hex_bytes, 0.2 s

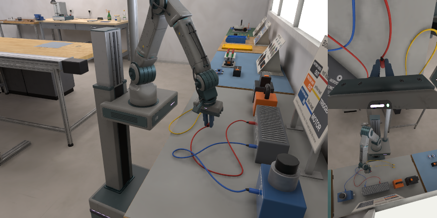R 195 499 901, 15 96 24, -85 1 53, 13. Base. Camera 566, 0 43 90, 100 0 0

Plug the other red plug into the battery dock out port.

5A981B82D863800948FFF800800800
